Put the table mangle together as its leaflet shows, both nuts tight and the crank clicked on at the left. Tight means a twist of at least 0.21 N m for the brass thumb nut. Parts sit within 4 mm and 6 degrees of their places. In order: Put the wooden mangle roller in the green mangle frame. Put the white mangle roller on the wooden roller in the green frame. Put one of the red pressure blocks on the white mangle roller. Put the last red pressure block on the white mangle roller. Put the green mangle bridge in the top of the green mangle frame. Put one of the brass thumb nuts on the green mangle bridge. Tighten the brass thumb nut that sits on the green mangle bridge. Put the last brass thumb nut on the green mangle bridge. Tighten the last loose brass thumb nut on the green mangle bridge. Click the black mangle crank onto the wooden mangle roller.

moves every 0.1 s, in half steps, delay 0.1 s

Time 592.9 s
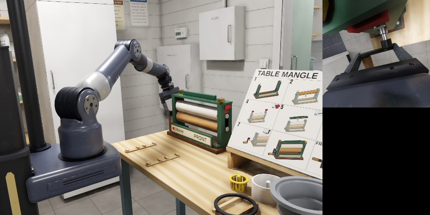C513 R515584602530595487418518445092e463499538

R506498487
R506498487
R506496489
R506496489
R506498489
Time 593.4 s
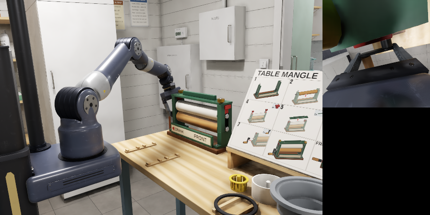C513 R517584599530595487418518445092e464498536

R504496489
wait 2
R501496494
R499496496
R500498498
R498498498
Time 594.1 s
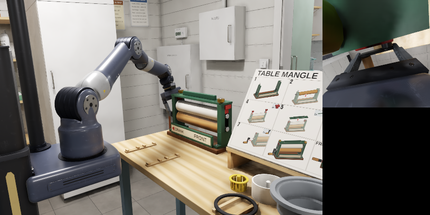C513 R517584599530595487418518445092e464498536

hold
hold
R500498498
R500498498498500500518
hold
hold
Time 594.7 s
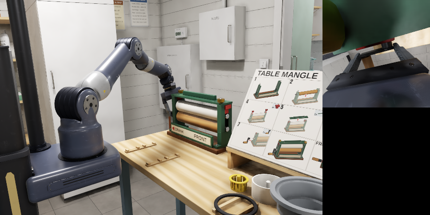C513 R517584599529595486418517445105e464498537

hold
hold
hold
R494478501
R487458505
R478444504
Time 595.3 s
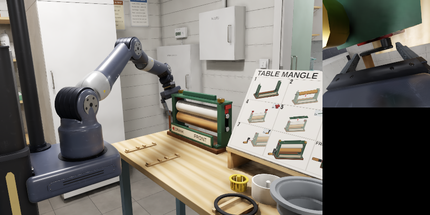C513 R515579600530595486418518445110e463497536

R471438499
R453432488
R433432478
R419430470
R415430467
